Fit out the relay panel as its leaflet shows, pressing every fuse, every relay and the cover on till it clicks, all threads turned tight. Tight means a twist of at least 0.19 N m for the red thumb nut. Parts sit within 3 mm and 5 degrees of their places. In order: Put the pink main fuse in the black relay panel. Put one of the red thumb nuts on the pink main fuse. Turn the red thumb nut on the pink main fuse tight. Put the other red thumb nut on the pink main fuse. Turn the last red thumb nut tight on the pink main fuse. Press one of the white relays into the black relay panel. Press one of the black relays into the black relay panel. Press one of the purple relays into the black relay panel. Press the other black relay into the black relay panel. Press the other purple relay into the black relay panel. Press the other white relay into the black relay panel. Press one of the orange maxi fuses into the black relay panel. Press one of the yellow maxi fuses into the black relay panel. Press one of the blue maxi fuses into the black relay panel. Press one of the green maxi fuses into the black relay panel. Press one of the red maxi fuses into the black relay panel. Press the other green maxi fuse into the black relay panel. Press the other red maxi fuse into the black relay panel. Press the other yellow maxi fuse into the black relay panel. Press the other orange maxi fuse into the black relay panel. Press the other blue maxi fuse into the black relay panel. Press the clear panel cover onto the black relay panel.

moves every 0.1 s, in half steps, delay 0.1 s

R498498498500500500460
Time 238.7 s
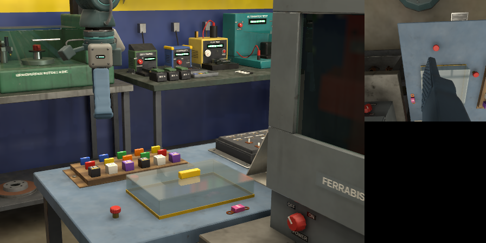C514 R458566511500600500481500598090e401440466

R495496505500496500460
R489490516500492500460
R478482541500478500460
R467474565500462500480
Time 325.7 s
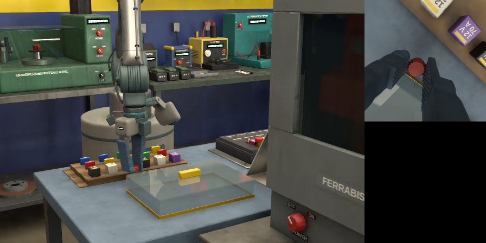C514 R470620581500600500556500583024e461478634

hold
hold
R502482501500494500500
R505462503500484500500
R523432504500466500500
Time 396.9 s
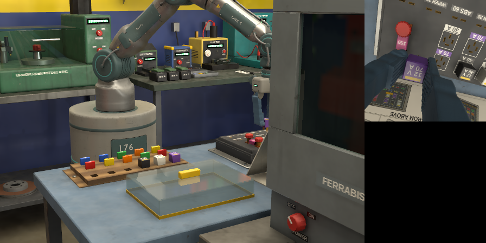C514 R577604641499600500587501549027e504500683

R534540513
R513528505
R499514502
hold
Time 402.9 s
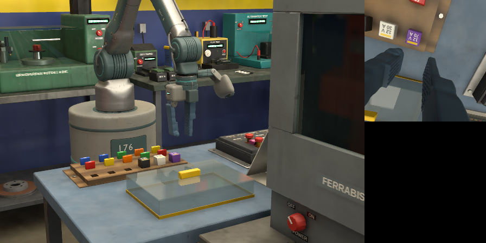C514 R499605613501600500587499549033e462478675

R378518456
R402536465
R431550477501500503500
R463548488
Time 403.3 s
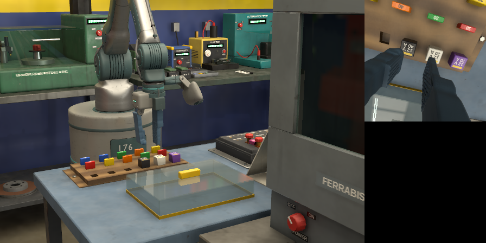C514 R478612606501600500587499549033e454480668

R486534497
R497516501
R501504503
hold
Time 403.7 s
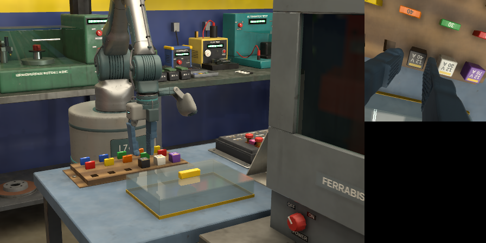C514 R476617605500600500587500549033e455482665

hold
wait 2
R503498502
hold
hold
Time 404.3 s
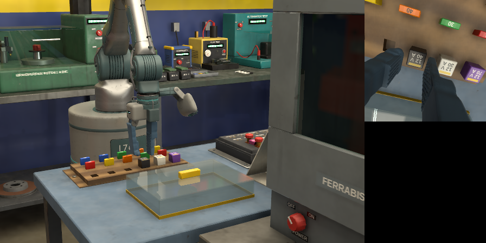C514 R477617605500600500587500549033e455482665

hold
R498504503
R497512505
R497528505
R498540503
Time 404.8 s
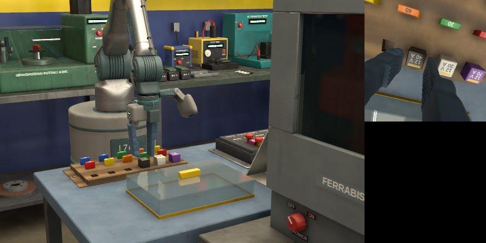C514 R477619605500600500587500549033e455483663

R499538502
R497524501498502499467
R499508502
hold
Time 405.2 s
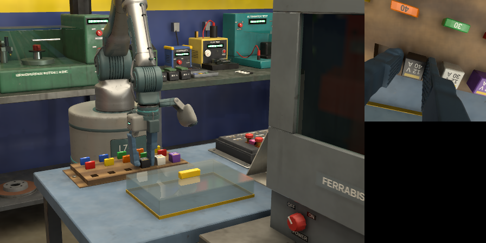C514 R476625605500600500588500548033e456486660

R501498503
hold
hold
R501494503
R501472503
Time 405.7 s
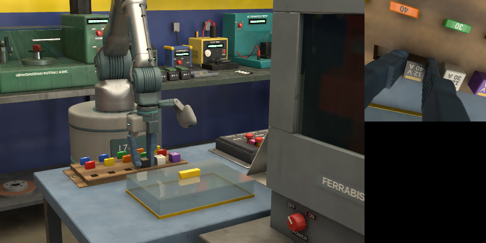C514 R476626605500600500588500548027e456486660

R502444504
R511418509
R526408515
R558414531
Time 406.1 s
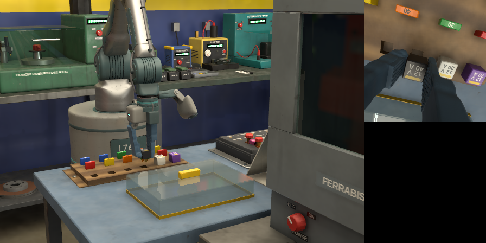C514 R478614606500600499588500548027e455479669

R591430547
R616458559
R626482562
R626496565
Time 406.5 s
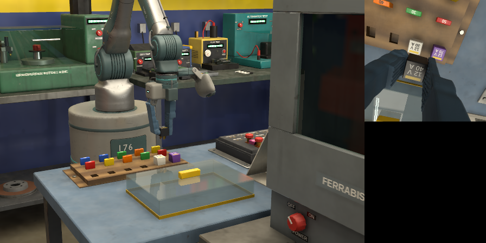C514 R497602615499600499588501548027e462476678

R626498565
R626498565501498498500
R626500565
R626500562
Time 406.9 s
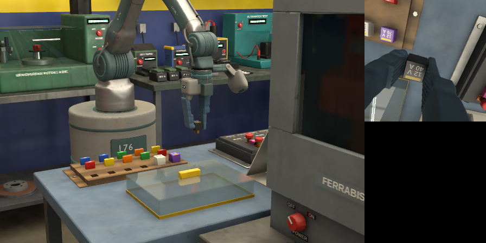C514 R522602628499600499587501548027e474478682

R626500562
R626500562
R627500563
R626500562
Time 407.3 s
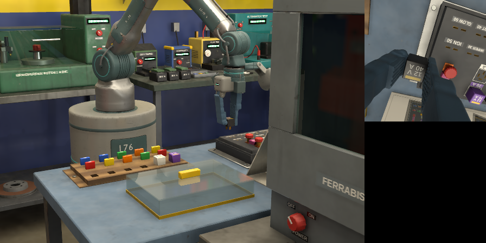C514 R548602640499600500587501549027e487484686

R626500562
R626500562
R626500562
R624506561
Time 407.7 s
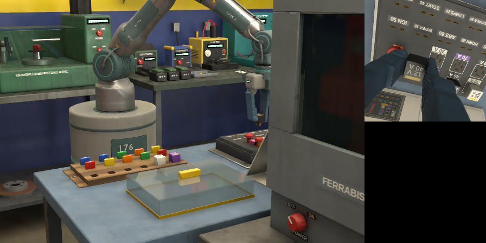C514 R574602653499600500587501549027e501493690

R619514558
R600528550
R575540538
R541542521
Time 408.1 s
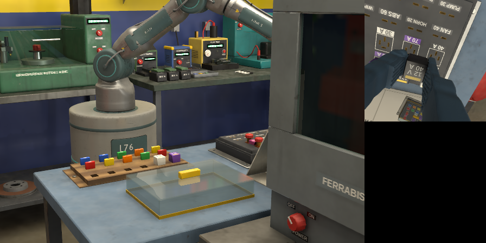C514 R596606664499600500587501549027e515507694

R516534509
R502516501
hold
hold
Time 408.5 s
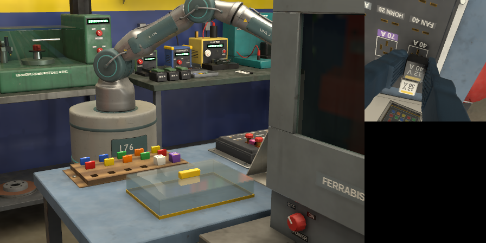C514 R600612666500600500587500549027e517511694

hold
R497498501
hold
R495498501
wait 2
